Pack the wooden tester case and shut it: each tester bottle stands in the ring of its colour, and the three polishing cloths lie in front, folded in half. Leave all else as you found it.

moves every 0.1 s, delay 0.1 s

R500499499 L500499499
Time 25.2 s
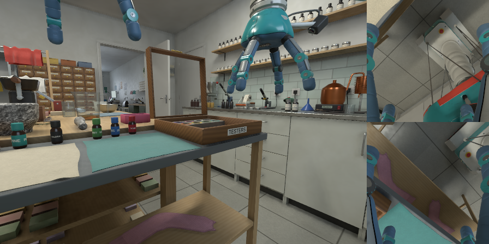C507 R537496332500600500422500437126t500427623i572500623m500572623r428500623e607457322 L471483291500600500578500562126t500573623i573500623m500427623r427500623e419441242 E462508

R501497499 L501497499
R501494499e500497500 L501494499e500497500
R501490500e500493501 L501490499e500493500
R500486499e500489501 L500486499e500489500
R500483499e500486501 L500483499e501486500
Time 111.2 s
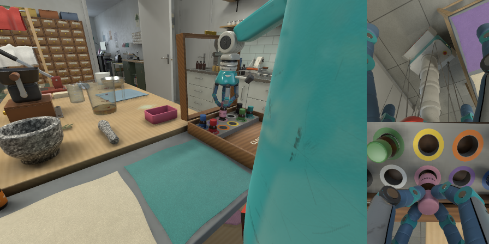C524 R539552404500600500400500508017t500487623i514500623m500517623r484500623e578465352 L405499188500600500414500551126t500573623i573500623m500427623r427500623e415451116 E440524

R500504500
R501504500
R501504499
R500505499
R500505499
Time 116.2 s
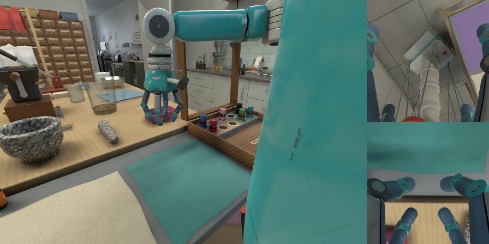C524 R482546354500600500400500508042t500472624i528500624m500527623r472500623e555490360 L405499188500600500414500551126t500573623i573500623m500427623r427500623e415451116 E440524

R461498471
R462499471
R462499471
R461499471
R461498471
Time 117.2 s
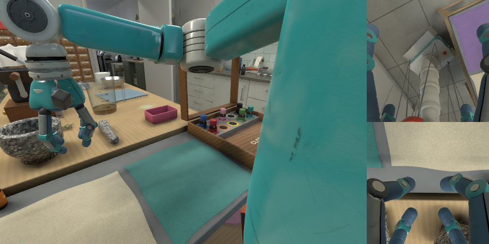C524 R440546322500600500400500508042t500472624i528500624m500527623r472500623e507503348 L405499188500600500414500551126t500573623i573500623m500427623r427500623e415451116 E440524

R458503478
R457505482
R458506485
R462505487
R472503490
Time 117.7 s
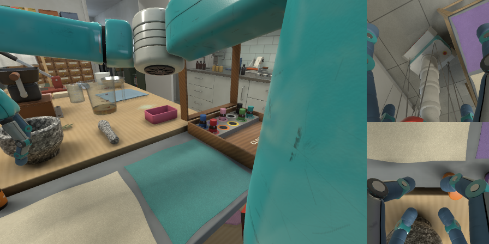C524 R416548311500600499400500508042t500472624i528500624m500527623r472500623e486501332 L405499188500600500414500551126t500573623i573500623m500427623r427500623e415451116 E440524

R481502494
R491500498
R498499499
hold
hold
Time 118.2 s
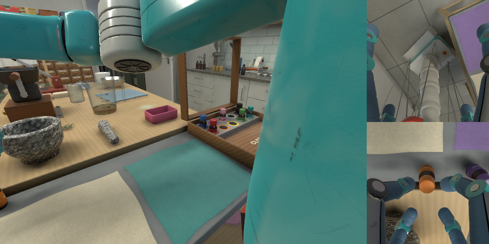C524 R407550308500600499400500508042t500472624i528500624m500527623r472500623e479499324 L405499188500600500414500551126t500573623i573500623m500427623r427500623e415451116 E440524

R501501500
R501505500
R500510500
R500514501
R501516500
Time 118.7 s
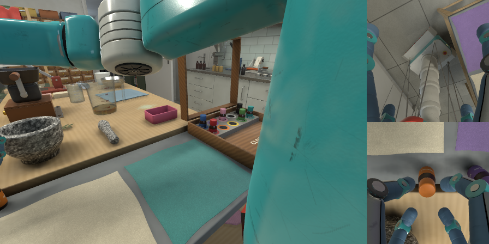C524 R407554308500600499400500508042t500472624i528500624m500527623r472500623e479500323 L405499188500600500414500551126t500573623i573500623m500427623r427500623e415451116 E440524

R501516500
R500512500
R501507499
hold
R501500500
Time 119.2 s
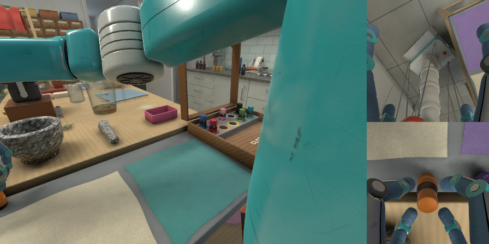C524 R407561308500600499400500508042t500472624i528500624m500527623r472500623e479504321 L405499188500600500414500551126t500573623i573500623m500427623r427500623e415451116 E440524

hold
Rt500506500i494500500m500495500r505500500
hold
Rt500506500i494500500m500495500r505500500
Rt500506500i494500500m500495500r505500500
Rt500506500i494500500m500495500r505500500
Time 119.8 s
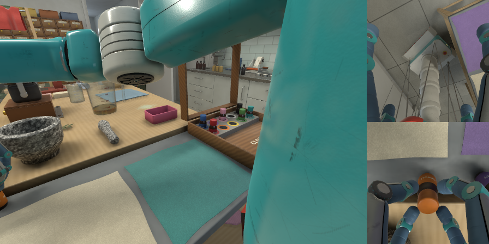C524 R407561308500600499400500508032t500478624i523500624m500523623r477500623e479504321 L405499188500600500414500551126t500573623i573500623m500427623r427500623e415451116 E440524

Rt500506500i494500500m500495500r505500500
Rt500506500i494500500m500494500r506500500
Rt500506500i494500500m500494500r506500500
Rt500501499i498500499m500499499r506500499
Rt500505497i493500496m500493497r506500497
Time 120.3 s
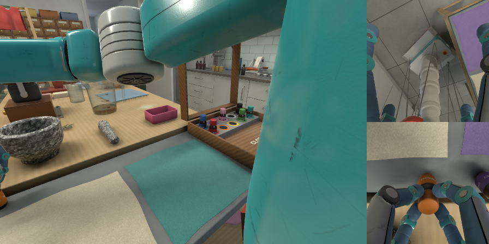C524 R407561308500600499400500508020t500485624i516500624m500518624r483500624e479504321 L405499188500600500414500551126t500573623i573500623m500427623r427500623e415451116 E440524

Rt500510494i485500492m500486492r513500493
Rt500515492i479500488m500479489r519500489
Ri479500488m500479488r519500488
Rm500480489r519500489
hold
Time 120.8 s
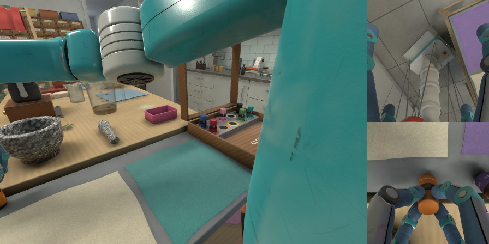C524 R407561308500600499400500508017t500486623i515500623m500516623r484500623e479504321 L405499188500600500414500551126t500573623i573500623m500427623r427500623e415451116 E440524

hold
R501491499e499493503
R501482499
R500469500
R502461500
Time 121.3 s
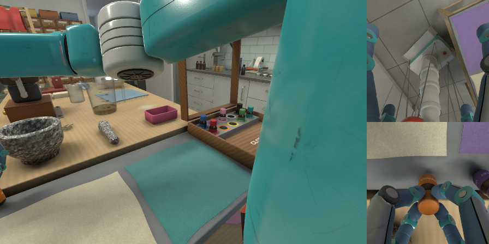C524 R407558308499600500400499508017t500486623i515500623m500516623r484500623e479502323 L405499188500600500414500551126t500573623i573500623m500427623r427500623e415451116 E440524

R512459503
R525464505
R538477508
R546490510
R549496511
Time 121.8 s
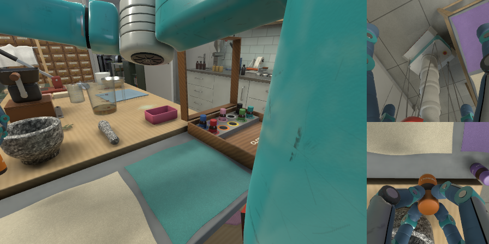C524 R417540310499600500400499508017t500486623i515500623m500516623r484500623e485497333 L405499188500600500414500551126t500573623i573500623m500427623r427500623e415451116 E440524

R549496511e538499532
R549497513500500499500e539491531
R548497517e541493527
R545498522e544496523
R542499526
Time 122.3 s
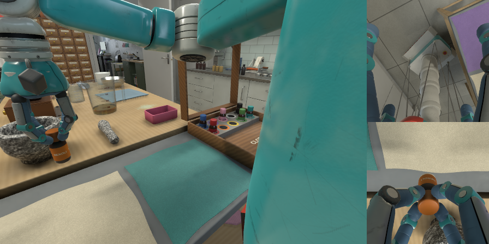C524 R445538320499600500400499509017t500486623i515500623m500516623r484500623e512496353 L405499188500600500414500551126t500573623i573500623m500427623r427500623e415451116 E440524

R540498528
R540498529
R541499529
R541499529
R540499529
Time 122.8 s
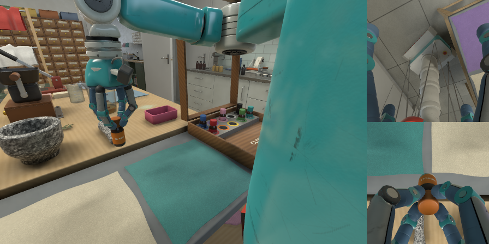C524 R465539334499600500400499509017t500486623i515500623m500516623r484500623e533493360 L405499188500600500414500551126t500573623i573500623m500427623r427500623e415451116 E440524

R540498528
R541499528
R541499528e547477495
R540499529 Le500501500
R540498529
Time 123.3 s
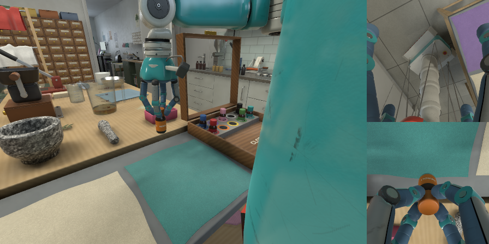C524 R487538350499600500400499509017t500486623i515500623m500516623r484500623e559481360 L405498188500600500414500551126t500573623i573500623m500427623r427500623e415451116 E440524

R540498530
R541500528
R540499529
R540499529
R540499529
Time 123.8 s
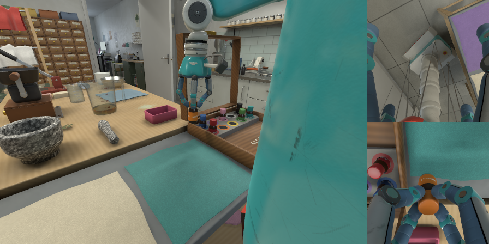C524 R508538366499600499400499508017t500486623i515500623m500516623r484500623e576461352 L405499188500600500414500551126t500573623i573500623m500427623r427500623e415451116 E440524

R541499529
R541499529
R539502528501500499500
R530514522
R519525514
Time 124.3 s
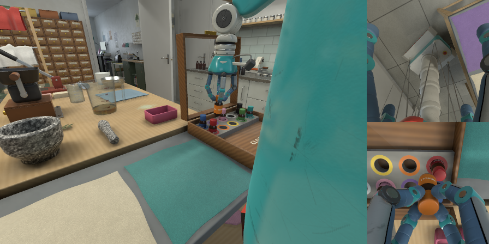C524 R530539382500600500400500508017t500486623i515500623m500516623r484500623e579446345 L405499188500600500414500551126t500573623i573500623m500427623r427500623e415451116 E440524

R510526506500500500500
R504519501
R500509499
hold
hold
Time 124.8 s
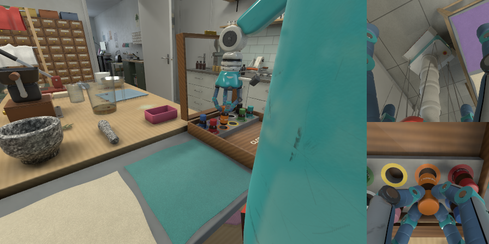C524 R536550386500600500400500508017t500486623i515500623m500516623r484500623e579452348 L405499188500600500414500551126t500573623i573500623m500427623r427500623e415451116 E440524

R500498500
hold
R501500499
R502503499
R502505499
R501505500
R500505500
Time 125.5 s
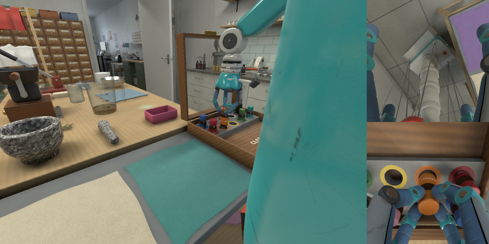C524 R536551385500600500400500508017t500486623i515500623m500516623r484500623e579453348 L405499188500600500414500551126t500573623i573500623m500427623r427500623e415451116 E440524

R500504499
R500504499500500501500
R501505499
R501505500
R501504500m501480489
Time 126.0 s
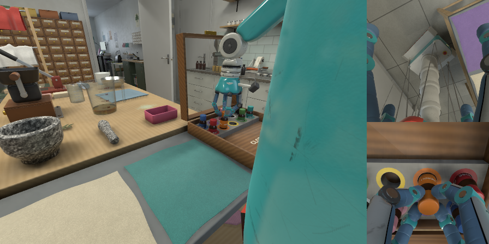C524 R536555385499600500400499508017t500486623i515500623m500516623r484500623e579455349 L405499188500600500414500551126t500573623i573500623m500427623r427500623e415451116 E440524

R500504500m501480489
R500505499m501480489
R500504499m501480489
R501503500m501480489
R501503500m501480489
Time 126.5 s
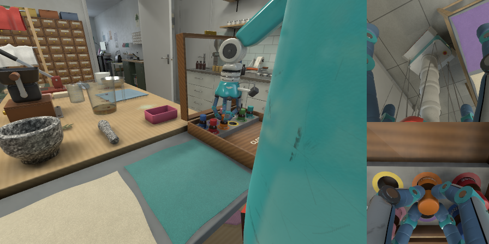C524 R536558385499600500400499508017t500486623i515500623m500516623r484500623e579458350 L405499188500600500414500551126t500573623i573500623m500427623r427500623e415451116 E440524

R500503500m501480489
R500499500m501480490
Rm501480490
Rm501480490
Rm502480489
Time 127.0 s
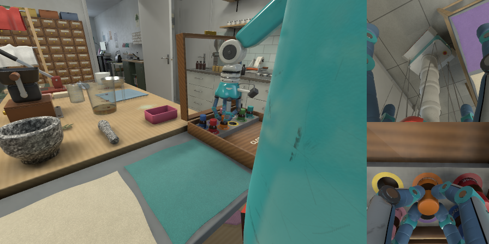C524 R536558386499600500400499508017t500486623i515500623m500516623r484500623e579458350 L405499188500600500414500551126t500573623i573500623m500427623r427500623e415451116 E440524

Rm502480489
Rm502480489
Rt500511494i484500491m501484491r515500492
Rt500504498i493500497m501494497r506500497
Rt500499500i501500500m500501500r499500500
Rt500498500i502500500m500502500r498500500
Rt500497500i503500500m500503500r497500500
Rt500496500i504500500m500504500r496500500
Rt500489500i511500500m500510500r489500500
Rm500508500r492500500
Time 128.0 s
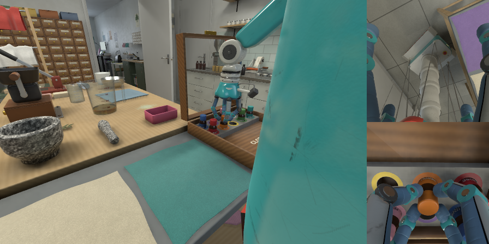C524 R536558386499600500400499508024t500482623i518500623m500520623r481500623e579458350 L405499188500600500414500551126t500573623i573500623m500427623r427500623e415451116 E440524

Rr494500500
hold
hold
hold
R501491499
R500482499
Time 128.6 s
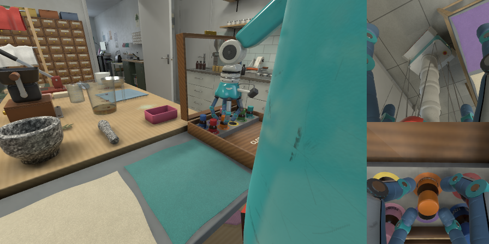C524 R536558386499600500400499508042t500473623i528500623m500528623r473500623e579458350 L405499188500600500414500551126t500573623i573500623m500427623r427500623e415451116 E440524

R497472498
R491467494
R478475486
R465488477
R459496474
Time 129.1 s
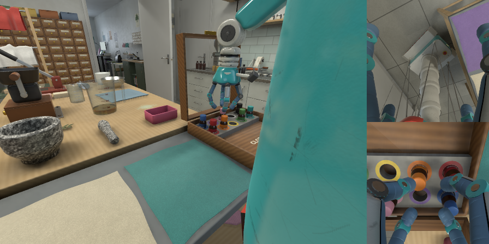C524 R531546382499600500400499508042t500473623i528500623m500528623r473500623e579450347 L405499188500600500414500551126t500573623i573500623m500427623r427500623e415451116 E440524

R457499473
R458499473
R458499473
R458499474
R458499474
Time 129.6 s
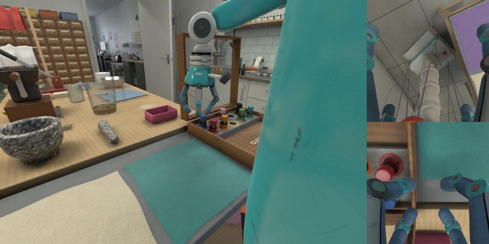C524 R508545368499600500400499509042t500473623i528500623m500528623r473500623e575466354 L405499188500600500414500551126t500573623i573500623m500427623r427500623e415451116 E440524

R458498473
R458499473
R459499474
R459499474
R461499475
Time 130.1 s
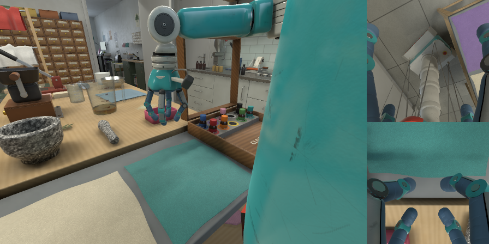C524 R485545353500600500400500509042t500473623i528500623m500528623r473500623e557487360 L405499188500600500414500551126t500573623i573500623m500427623r427500623e415451116 E440524

R465499477
R474499483
R483498489
R493498494
R499499498
